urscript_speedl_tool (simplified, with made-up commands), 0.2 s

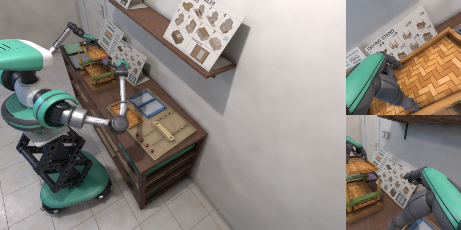R -295 799 1164, -43 77 47, 24 -41 88, 96, tips 15 -12 123, 21 106 124, 4 106 125, -13 107 122, -28 104 102. L -554 856 1482, 9 99 -9, -77 1 -64, 59, tips 16 5 125, 15 -94 126, 7 -43 74, -10 -40 66, -22 -39 60. Base. Camera 1191, 9 72 69, 99 -12 0

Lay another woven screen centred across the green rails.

right: speedl(in_tool([0.000, 0.000, 0.000, 0.00, 0.00, 0.00]), a=5)
right: rq_move(0)
right: set_thumb([0.000, 0.000, 0.000])
right: set_index([0.000, 0.000, 0.000])
right: set_middle([0.000, 0.000, 0.000])
right: set_ring([0.000, 0.000, 0.000])
right: set_little([0.000, 0.000, 0.000])
left: speedl(in_tool([0.000, 0.000, 0.000, 0.00, 0.00, 0.00]), a=5)
left: rq_move(0)
left: set_thumb([0.000, 0.000, 0.000])
left: set_index([0.003, 0.009, 0.005])
left: set_middle([0.000, 0.000, 0.000])
left: set_ring([0.000, 0.000, 0.000])
left: set_little([0.000, 0.000, 0.000])
set_base([0.021, 0.113, 0.00])
